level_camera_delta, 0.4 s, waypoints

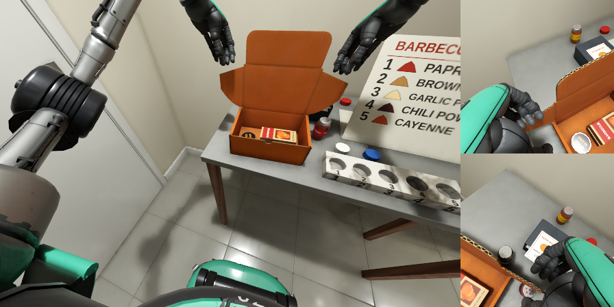R 291 169 430, -32 91 -28, 15 34 93, 34, tips 15 22 125, 21 71 126, 4 71 125, -12 72 122, -27 74 109. L -15 151 472, 27 90 -34, -34 -25 -91, 34, tips 15 -23 125, 21 -72 126, 4 -71 126, -13 -72 122, -28 -75 109. Base. Head 14 41. Camera 413, -3 76 65, 100 3 0

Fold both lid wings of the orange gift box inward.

R501500499500500500499t500500500i500500500m500500500r500500500l500500500 L505517536494502514499m500500500l500500500 B500500500 E499500
